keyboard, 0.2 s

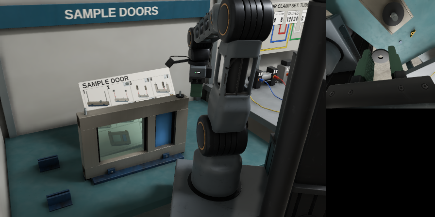R 129 404 970, 1 100 0, 11 -1 99, 30. Base. Camera 1453, 1 44 90, 100 -3 0

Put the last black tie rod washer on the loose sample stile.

> a51 r15 s18 e1 x14
